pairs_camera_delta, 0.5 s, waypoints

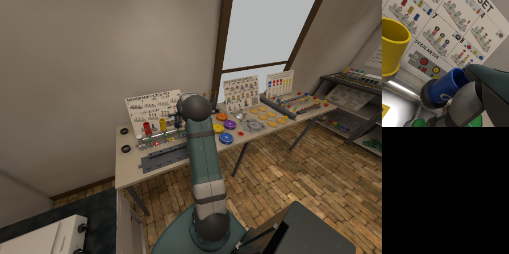R -83 -25 959, 1 79 61, -20 -59 78, 67, tips 15 8 124, 25 93 125, 7 87 125. Base. Head -38 41. Camera 709, 0 -76 -65

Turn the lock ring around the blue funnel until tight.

position x=+10 y=+6 z=-4 rotation rx=+0.7 ry=+0.5 rz=+0.4 grip=-17 thumb thumb_x=+0 thumb_y=+0 thumb_z=+0 index index_x=-1 index_y=-12 index_z=+0 middle middle_x=+0 middle_y=-2 middle_z=+1 | base forward=+0 left=+0 turn_left=+0.0
